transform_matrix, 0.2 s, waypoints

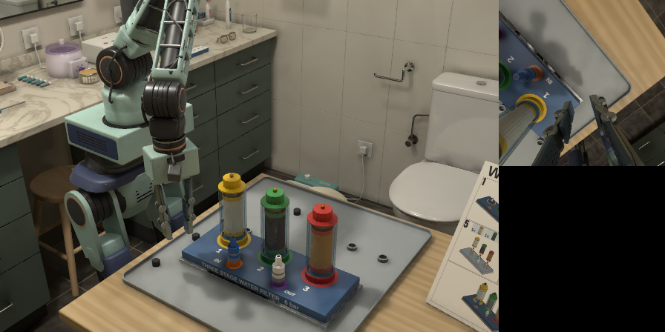R 412 -230 115, 1 0 -100, -43 -90 -1, 33. Base. Camera 1167 -946 794, -55 70 -47, 79 61 -2
matrix: 0.904 -0.427 0.005 0.412 -0.427 -0.904 0.004 -0.230 0.003 -0.006 -1.000 0.115; gripper: 0.033
base: 0.000 0.000 0.000

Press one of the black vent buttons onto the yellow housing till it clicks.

matrix: 0.985 -0.170 0.004 0.379 -0.170 -0.986 -0.003 -0.245 0.005 0.002 -1.000 0.087
